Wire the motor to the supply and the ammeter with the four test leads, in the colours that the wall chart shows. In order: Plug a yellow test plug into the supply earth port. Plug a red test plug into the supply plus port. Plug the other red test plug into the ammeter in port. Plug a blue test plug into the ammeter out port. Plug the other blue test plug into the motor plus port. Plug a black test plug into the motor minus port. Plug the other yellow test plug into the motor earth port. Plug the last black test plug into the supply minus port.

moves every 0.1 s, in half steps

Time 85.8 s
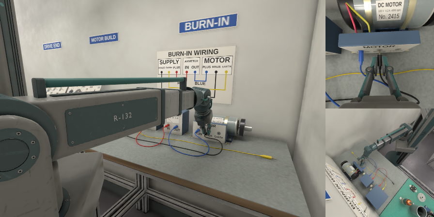C511 R553567454528582550587500451011e522520406

R518500530
R520500531
R516500527
R516500524504500499500
hold
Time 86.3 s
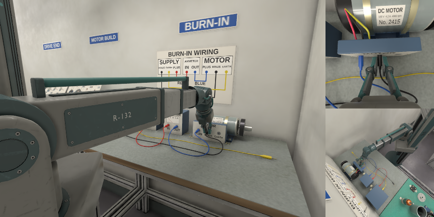C511 R555567457527583548587500451011e524520410

hold
hold
R504500507
R500500500
R500500497
hold
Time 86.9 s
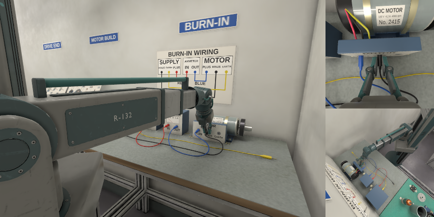C511 R555568457528582550587500451011e524520409

hold
R499498499501500499514
hold
hold
R499500499
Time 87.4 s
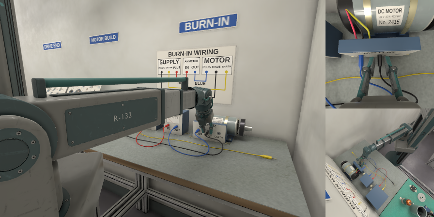C511 R555567457528582550587500451025e524520408

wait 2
R496492493
R490474482
R486456466500506500500
R487442450500518500500
R499444445500530500500
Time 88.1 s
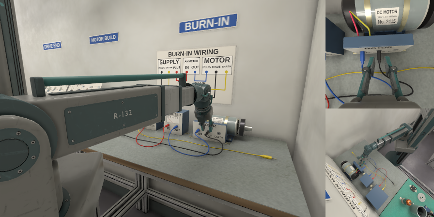C511 R553562452530582549586500449025e521516404

R513454445500540500500
R530470451500546500500
R542486455500548500500
R550498459500550500500
R554504463500550500500
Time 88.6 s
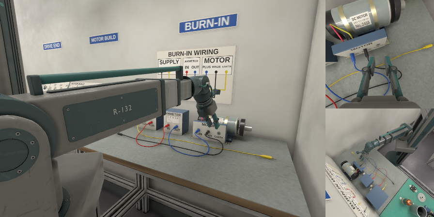C511 R559556442543582538566500425025e519511400

R557508466499550499500
R558510468499550499500
R559510466499550499500
R559510466501550499500
R559510466501550499500
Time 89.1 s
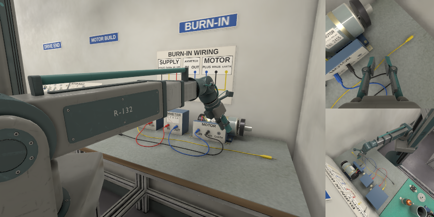C511 R571557435554582521536500407025e524512404

R558510468500550500500
R557510466499550499500
R555510468499550499500
R555510468499548499500
R555510468500548500500
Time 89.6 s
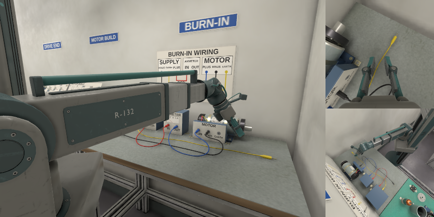C511 R582560429558581501502500400025e533514409

R557512466500548500500
R557512466500550500500
R557512466499550499500
R555510468500550500500
R557510466500546500500
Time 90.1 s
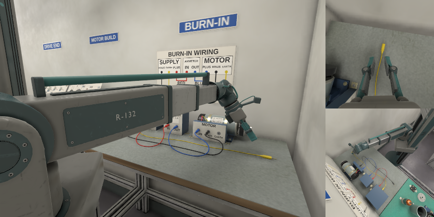C511 R594562422555581482468500405025e545516414

R559510466500536500500
R550510473499524499500
R531506483
R514502492500506500500
hold
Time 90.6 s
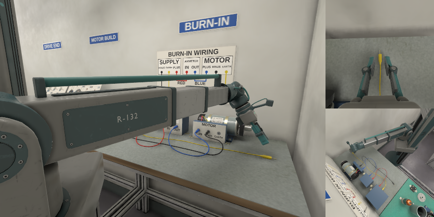C511 R603563417551581472452500412025e556518415

hold
hold
R504514499
R507530496500502500500
R511548494
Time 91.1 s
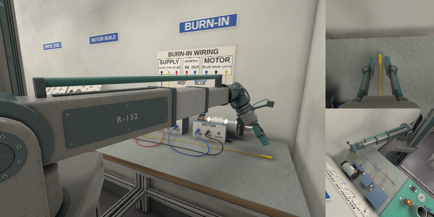C511 R603565417551581472452500412025e556519415

R511558494500504500500
R510558496
R507552496
R503542497
R501532499
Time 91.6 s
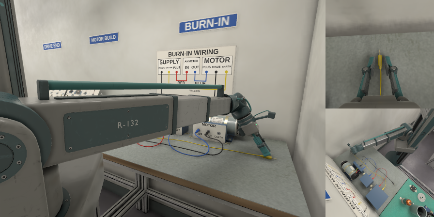C511 R605576416551581471450500413025e558528415

R500520500
hold
hold
R500500500500500500475
hold
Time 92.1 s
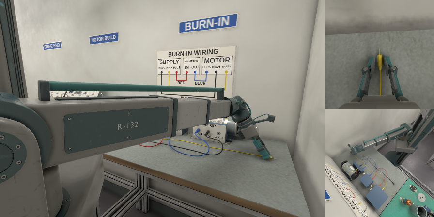C511 R605578416551581471450500413025e558530415

hold
hold
hold
hold
hold
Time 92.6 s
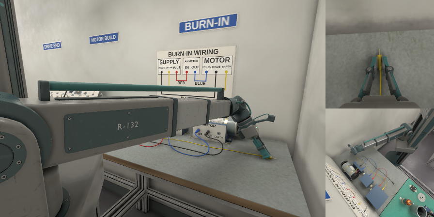C511 R605578416551581471450500413011e558530415

hold
R500498500
R500484500
R500470500
R500454500
R500450500
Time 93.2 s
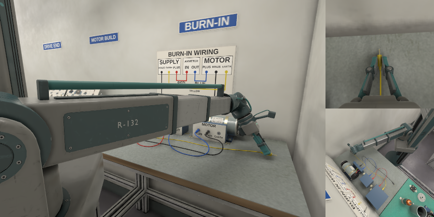C511 R605574416551581471450500413011e558527415

R500460500
hold
hold
hold
hold
R487484507500490500500
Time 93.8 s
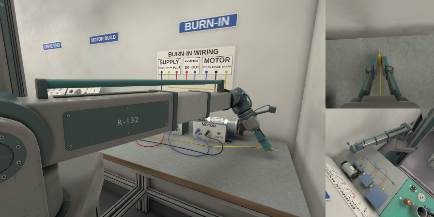C511 R605570416551581471450500413011e558523415

R475472511500480500500
R463462517500468500500
R460464517500460500500
R459470518500454500500
R459474518500452500500
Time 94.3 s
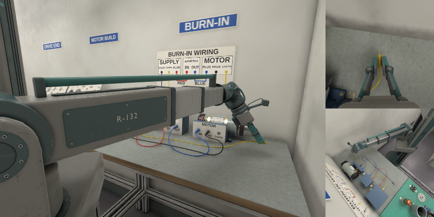C511 R598563419556581484473500404011e550518411

R458476520500450500500
R455480520500450500500
R453484521500450500500
R452488523501450499500
R452492523501450499500
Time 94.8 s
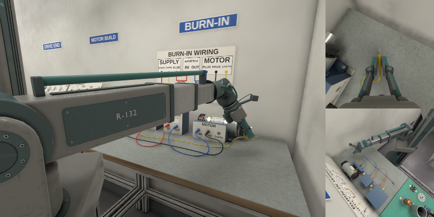C511 R589559423558581504507500400011e539514404

R450496521500450500500
R450498521500452500500
R450500521500452500500
R450500521500452500500
R449500523500450500500
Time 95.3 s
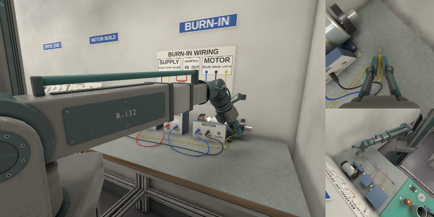C511 R578559427554581523541500409011e531514397

R449500523500450500500
R449500523501450501500
R450500521501450501500
R450500521501450501500
R452504525500450500500
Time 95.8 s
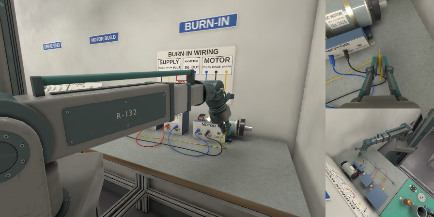C511 R568559432542581541570500428011e527514391

R453510530500452500500
R459522538500454500500
R467532544500460500500
R483540545500472500500
R497540540
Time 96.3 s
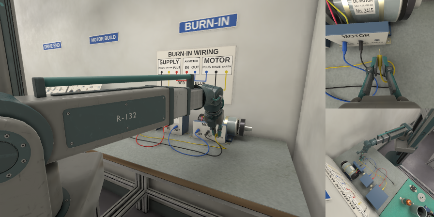C511 R561565440529581550587499450011e527518392

R504530527
R503516514
hold
hold
hold
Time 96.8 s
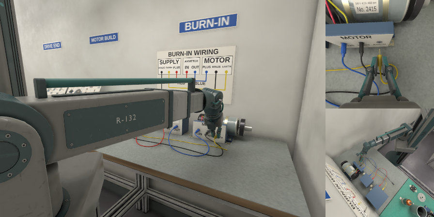C511 R562567442529581551587500451011e528521395

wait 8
R504500504
R507500510
R511500517
R514500523
R516500527
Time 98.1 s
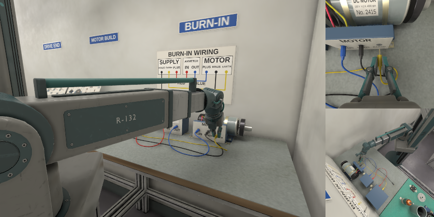C511 R563567444529581551587500451011e530521397

R517500528
R517500531
R517500531
R518500530
R518500530
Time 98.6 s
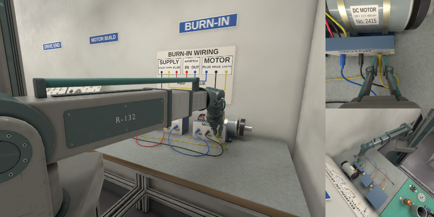C511 R566567449528582550587500451011e533521403

hold
R513502521
hold
hold
R504500507
R501500499
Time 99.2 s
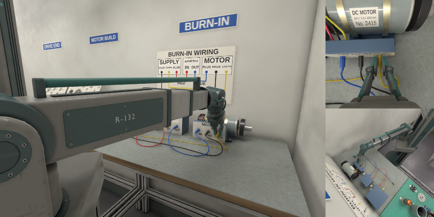C511 R566567451528582549587500451011e534520404

R500500497
hold
hold
R499500499501500501514
hold
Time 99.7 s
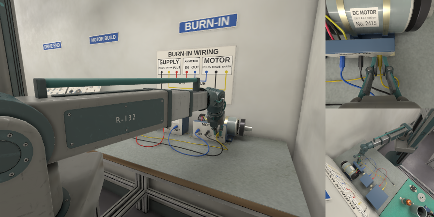C511 R566567450528581551587500451011e533521403

hold
R499500499
hold
hold
R496490493
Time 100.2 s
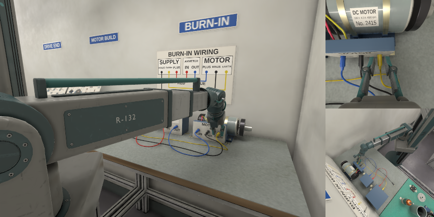C511 R566567450528581551587501451025e533521403

R489472480
R472450466500496500500
R451434459500492500500
R424436469500480500500
R397454490500468500500
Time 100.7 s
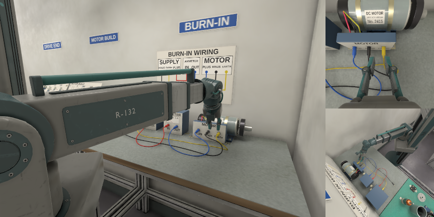C511 R558557444525581553590500457025e528513396

R377476515500458500500
R368494532500452500500
R366504544500450500500
R366508547500448500500
R367512548500448500500
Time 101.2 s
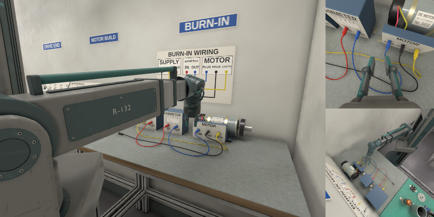C511 R531556450507582558599500489025e514511397

R367512548501448501500
R367512545501448501500
R367512545501448501500
R367510545500448500500
R366510547500448500500
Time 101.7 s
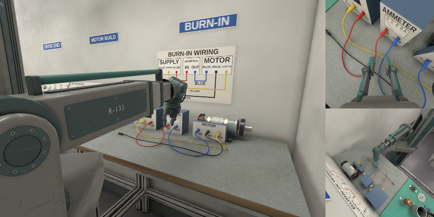C511 R504558459486581556597499525025e501513404

R367510548500450500500
R367512545500450503500
R367512545500450503500
R367510545500448503500
R367510545500448500500
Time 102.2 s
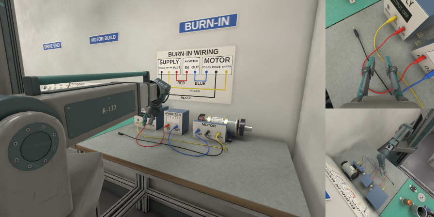C511 R476561468467581548582500557025e488515416

R368510544500448500500
R371510544500452500500
R376510542501456501500
R388510538501466501500
R405508532500476503500
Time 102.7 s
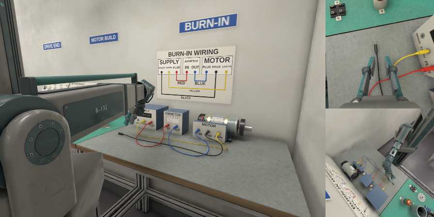C511 R451563477454581536561500579025e473517431

R432506523
R462502513
R483500506500498500500
R496500501
hold
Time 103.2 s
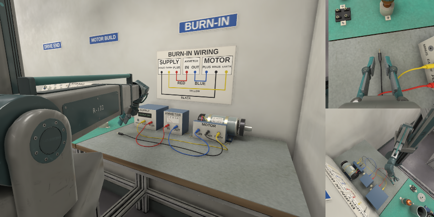C511 R444563479452581534558500581025e467517435

hold
R496514504
R492530508500498500500
R486548511500496500500
R484556513500494500500
R486558508500494500500
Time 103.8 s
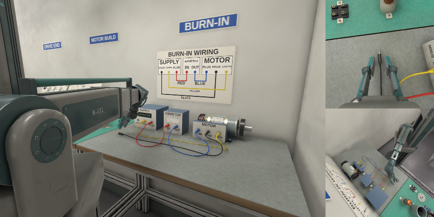C511 R443570480452581533557500582025e466523437

R492552506
R494544503
R499532501
R500522500
hold
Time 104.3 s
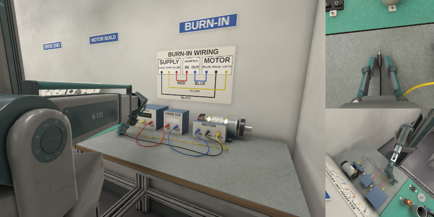C511 R441578481451581532555500584025e465530438

hold
R500500500500500500475
hold
hold
hold
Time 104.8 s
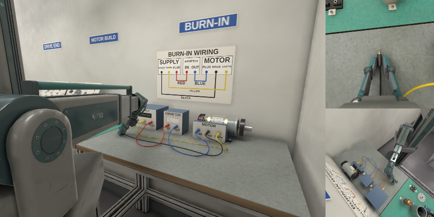C511 R441579481451581532555500584012e465530438

hold
hold
R500496500
R500484500
R500468500
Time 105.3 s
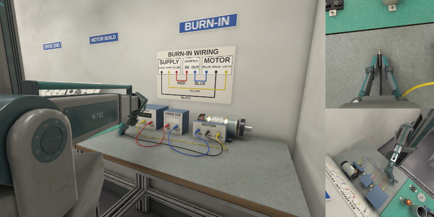C511 R441577481451581532555500583011e465530438

R500454500
R500450500
R500462500
hold
hold
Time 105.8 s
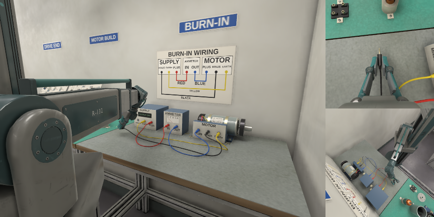C511 R441570481451581532555500584011e465523438

hold
hold
R501488504500512500500
R503476508500526500500
R503470511500540500500
R504470513500546500500
